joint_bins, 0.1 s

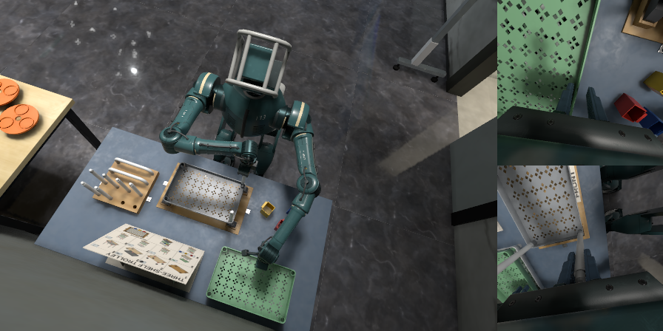R joints 100 4 -82 105 102 -95 13, 310 67 903, -1 1 -100, -100 0 1, 16. L joints 95 22 -120 45 -65 74 -72, 624 256 754, 0 -1 -100, -100 1 0, 26. Torso joints 245. Base. Camera 763 111 1949, -42 -3 -91, -30 95 10

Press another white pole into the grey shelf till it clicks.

128 127 128 128 128 128 128 1 128 128 128 128 128 128 128 59 128 128 128 128
